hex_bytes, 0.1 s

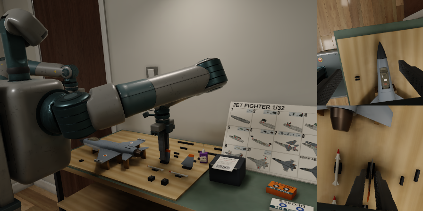R -1 471 1106, 0 100 0, 57 0 82, 19. L -457 325 1297, 0 100 0, 57 0 82, 128. Base. Camera 1315, -1 20 98, 100 6 0

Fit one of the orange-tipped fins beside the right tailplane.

8057FF7FF800800800E1E800800800800800800000800800800
